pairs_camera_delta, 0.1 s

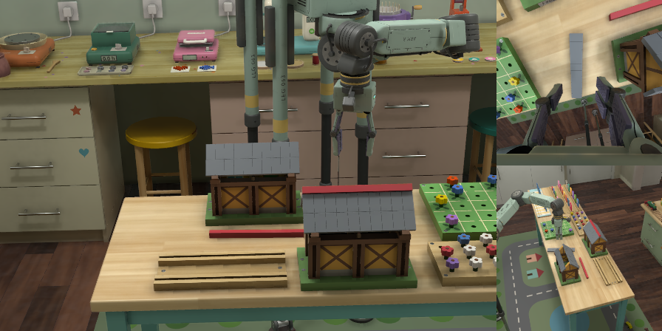R 236 -42 1701, 4 91 41, -95 -9 29, 58. Base. Camera 831, -3 -91 -41

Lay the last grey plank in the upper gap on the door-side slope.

position x=+10 y=+49 z=+19 rotation rx=-0.2 ry=+0.2 rz=+0.0 | base forward=+0 left=+0 turn_left=+0.0
